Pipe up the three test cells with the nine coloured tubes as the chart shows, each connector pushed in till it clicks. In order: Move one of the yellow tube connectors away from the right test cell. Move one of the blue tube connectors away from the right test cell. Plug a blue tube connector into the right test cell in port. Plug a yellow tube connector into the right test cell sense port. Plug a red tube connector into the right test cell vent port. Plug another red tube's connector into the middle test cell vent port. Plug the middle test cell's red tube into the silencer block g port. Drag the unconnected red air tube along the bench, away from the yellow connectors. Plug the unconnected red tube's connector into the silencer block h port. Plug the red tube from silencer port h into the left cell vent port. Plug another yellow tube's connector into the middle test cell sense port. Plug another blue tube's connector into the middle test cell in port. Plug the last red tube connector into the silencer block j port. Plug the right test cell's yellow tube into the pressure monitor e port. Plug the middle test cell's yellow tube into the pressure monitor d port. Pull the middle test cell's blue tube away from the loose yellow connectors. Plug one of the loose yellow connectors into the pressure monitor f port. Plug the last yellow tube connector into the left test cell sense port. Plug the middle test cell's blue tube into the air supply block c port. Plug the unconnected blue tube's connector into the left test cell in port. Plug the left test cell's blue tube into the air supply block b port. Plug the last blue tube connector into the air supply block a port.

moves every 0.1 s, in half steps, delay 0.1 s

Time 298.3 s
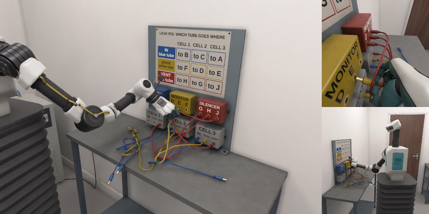C521 R522620533540581544566508426000t517536606i520555608m506545562r489543556l478542551e430598475

R501490504493500507500
R498486500486500512500
R496482499482502515500
R496484499482502515500
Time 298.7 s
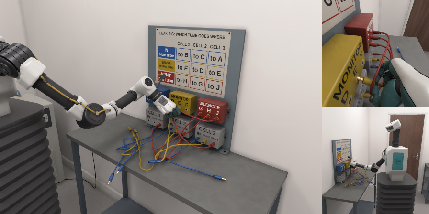C521 R522619534535585539566507425000t516537606i520555608m506545562r489543556l478542551e431596481

R496484501484500514500
R496486501484500512500
R498486500487500510500
R498484502493502507500
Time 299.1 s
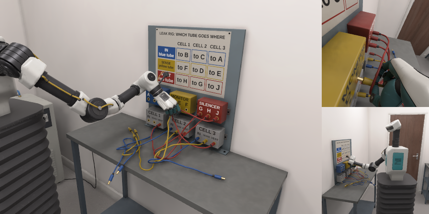C521 R521617533527592528565504424000t516537606i520555608m506545562r489543556l478542551e432592488

R498484502497502505500
R500484502496500503500
R500488502
hold
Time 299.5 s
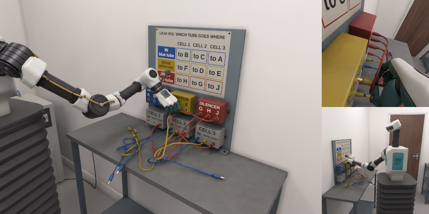C521 R521615533524594525565504424000t516537606i520555608m506545562r489543556l478542551e433590490

hold
R503492508
R506492515
R506492517
